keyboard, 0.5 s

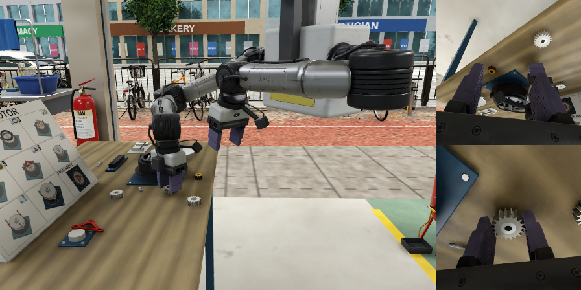R -143 371 887, 0 100 0, 76 0 -65, 38. L 16 229 841, -15 97 20, -79 0 -61, 60. Base. Camera 399, 0 27 96, 100 1 0

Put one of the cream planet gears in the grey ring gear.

R> a19 r80 w64 q10 x37
